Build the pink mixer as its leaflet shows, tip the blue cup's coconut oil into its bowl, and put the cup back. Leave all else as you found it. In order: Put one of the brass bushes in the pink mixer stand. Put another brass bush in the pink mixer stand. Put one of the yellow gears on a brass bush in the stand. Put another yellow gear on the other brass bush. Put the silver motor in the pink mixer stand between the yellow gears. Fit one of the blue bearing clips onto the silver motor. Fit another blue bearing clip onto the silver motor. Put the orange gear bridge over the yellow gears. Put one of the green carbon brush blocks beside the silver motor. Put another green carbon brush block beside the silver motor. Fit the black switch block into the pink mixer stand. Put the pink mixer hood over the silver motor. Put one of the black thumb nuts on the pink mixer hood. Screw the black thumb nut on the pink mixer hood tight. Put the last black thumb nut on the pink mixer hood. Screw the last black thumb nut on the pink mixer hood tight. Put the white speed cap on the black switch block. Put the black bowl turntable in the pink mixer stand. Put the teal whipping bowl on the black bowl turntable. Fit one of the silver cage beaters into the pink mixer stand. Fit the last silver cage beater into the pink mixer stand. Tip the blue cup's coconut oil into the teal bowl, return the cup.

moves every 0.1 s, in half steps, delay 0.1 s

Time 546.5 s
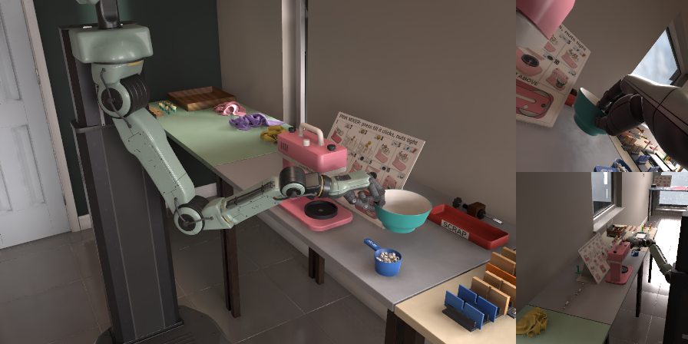C523 R571656556562577511576437514000t520546648i531565650m505563650r486551567e441667567

R409504527502464501500
R409498530502466501500
R411494534502474501500
R413490538500484500500
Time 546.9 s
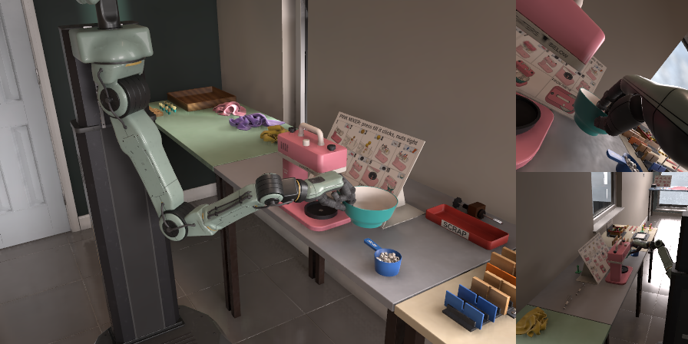C523 R553656562558578524571437530000t519546648i531565650m505563650r486551567e430671567

R415490545500490500500
R419494553
R429504564503496502500
R440514569503494502500t502525490i497487495m501485492
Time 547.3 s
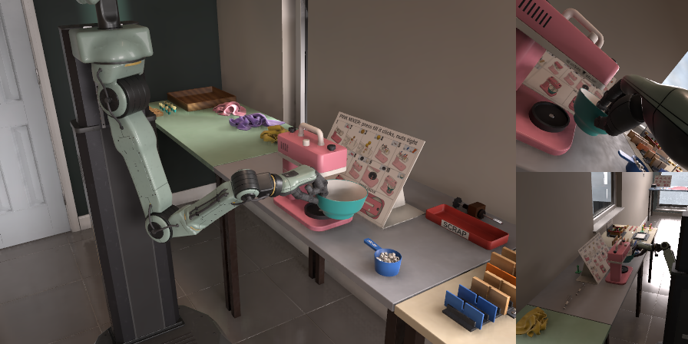C523 R535654572557578527570437535000t520546648i531565650m505563650r486551567e416675574

R456520565502494501500
R475522557501494498500
R495520545501494498500
R508516529
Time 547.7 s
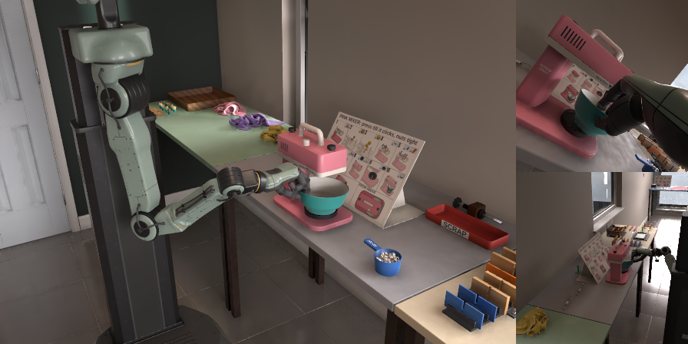C523 R527658586555578529569437537000t519545648i530565650m504562650r486551567e407676579

R507508513
R502500504500498500500
hold
Ri497487494m503485491
